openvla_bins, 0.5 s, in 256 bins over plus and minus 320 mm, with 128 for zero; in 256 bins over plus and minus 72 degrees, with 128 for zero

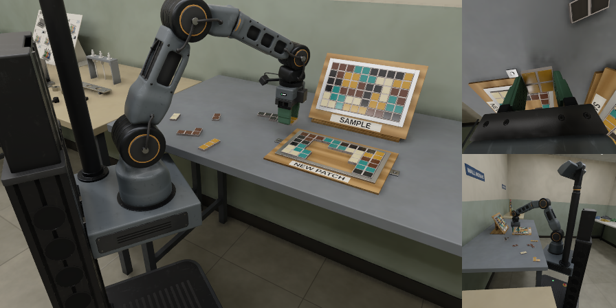R 178 -117 1088, 0 86 50, 53 -43 73, 48. Base. Camera 500, -1 -87 -50

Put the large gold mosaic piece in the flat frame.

156 152 102 128 130 129 104 128 128 128
